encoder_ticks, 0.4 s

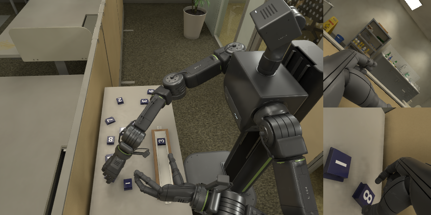R joints 74 -14 -84 43 51 -47 -3, 630 177 33, 33 -19 -92, 49 87 0, 28, tips 12 11 105, 13 68 106, 5 36 62, -8 34 55, -18 33 50. L joints -11 60 33 126 88 -30 78, 478 312 338, 45 -89 3, -89 -45 -5, 81, tips 13 10 103, 18 -89 104, 3 -89 105, -11 -90 102, -24 -88 86. Torso joints 631. Base. Camera 510 568 829, -11 -68 -73, -99 11 4
2890,1890,1098,2537,2629,1508,2017,28,12,11,105,13,68,106,5,36,62,-8,34,55,-18,33,50,1921,2730,2425,3486,3047,1710,2937,81,13,10,103,18,-89,104,3,-89,105,-11,-90,102,-24,-88,86,631,0,0,2048

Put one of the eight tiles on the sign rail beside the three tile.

2881,1866,1073,2461,2664,1558,1983,2,13,26,105,13,54,106,5,36,62,-8,34,55,-18,33,50,1921,2730,2425,3486,3047,1710,2937,81,13,10,103,18,-89,104,3,-89,105,-11,-90,102,-24,-88,86,631,0,0,2048
